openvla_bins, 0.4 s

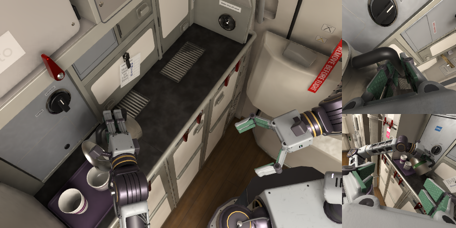R 191 91 666, -87 42 25, -26 -83 49, 112. L -173 14 781, -32 -73 61, 22 -68 -70, 17. Camera 906, -6 -49 -87

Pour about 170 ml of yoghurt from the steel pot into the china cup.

128 130 133 128 128 128 255 128 130 132 128 128 128 0
